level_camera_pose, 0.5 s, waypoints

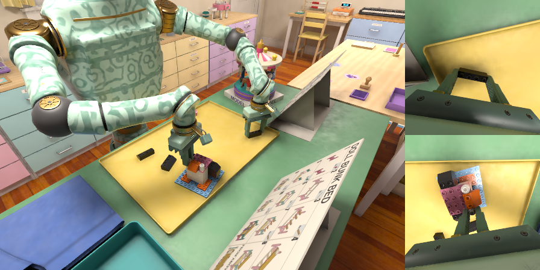R -54 499 504, 1 100 0, -52 1 -85, 15. L 214 572 743, 0 100 -1, -93 0 -37, 63. Base. Camera 598, -1 62 78, 100 1 0
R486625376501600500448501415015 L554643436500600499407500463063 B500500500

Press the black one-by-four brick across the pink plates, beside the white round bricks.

R481615370500600501431501427025 L531627412500600499400500500053
